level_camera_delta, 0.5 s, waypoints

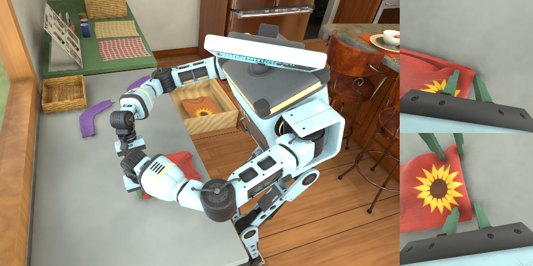R -205 918 838, 24 93 -27, -93 14 -33, 35. L -152 924 712, 9 98 18, -94 14 -31, 34. Base. Camera 1741, 4 65 76, 100 -5 0

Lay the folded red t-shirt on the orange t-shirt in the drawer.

R505502502500500499486 L505502502500500499488 B501500500
